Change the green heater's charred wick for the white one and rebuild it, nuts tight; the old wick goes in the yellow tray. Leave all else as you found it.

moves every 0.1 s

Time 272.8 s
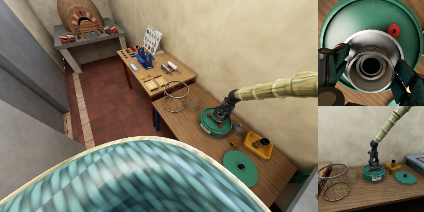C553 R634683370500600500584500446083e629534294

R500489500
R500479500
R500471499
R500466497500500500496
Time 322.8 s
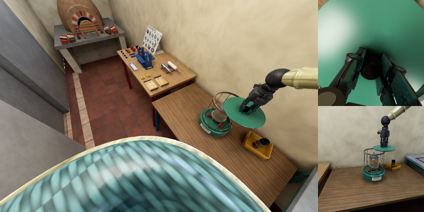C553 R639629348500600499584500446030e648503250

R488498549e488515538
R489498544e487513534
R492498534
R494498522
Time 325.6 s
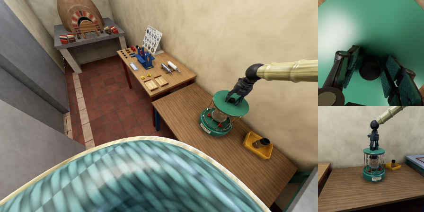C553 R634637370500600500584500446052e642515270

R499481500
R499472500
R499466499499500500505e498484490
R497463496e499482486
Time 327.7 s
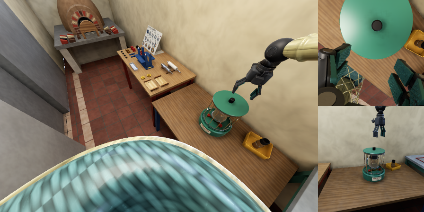C553 R624603355500600500584500446080e639491250

hold
hold
hold
hold
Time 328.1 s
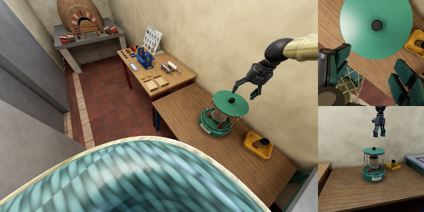C553 R624603355500600500584500446080e639491250

hold
hold
hold
hold
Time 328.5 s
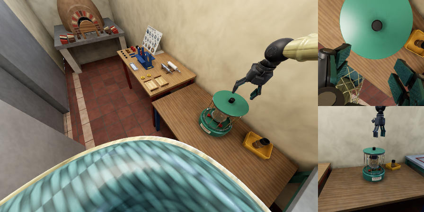C553 R624603355500600500584500446080e639491250

done
